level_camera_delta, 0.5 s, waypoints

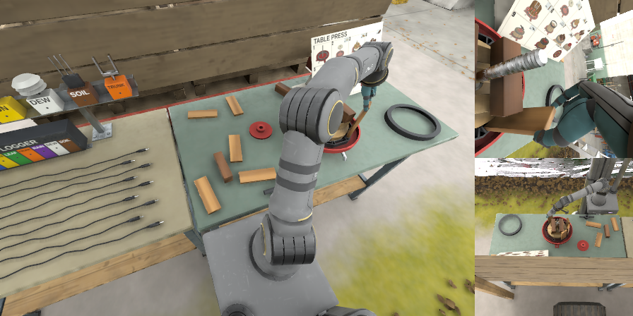R 445 427 524, 31 91 -26, 55 5 83, 29, tips 13 10 105, 13 66 106, 5 38 53. Base. Camera 638, 0 82 57, 100 0 0

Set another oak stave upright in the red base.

R495514490512500507485t501512499i502489498m500500500 B500500500
